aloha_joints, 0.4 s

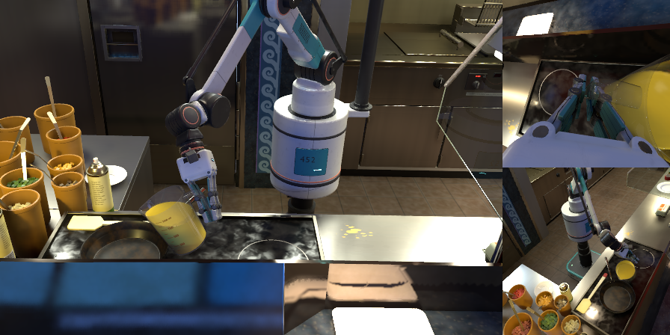R joints 37 48 131 38 75 -34, 741 -339 160, 57 32 -76, -1 -92 -39, 10. Torso joints 243. Camera 1717 -261 862, -87 2 -50, 0 100 3
[0.638, 0.838, 2.279, 0.666, 1.301, -0.601, 0.08, 0.243]

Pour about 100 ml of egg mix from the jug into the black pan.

[0.634, 0.826, 2.278, 0.649, 1.287, -0.607, 0.00, 0.243]
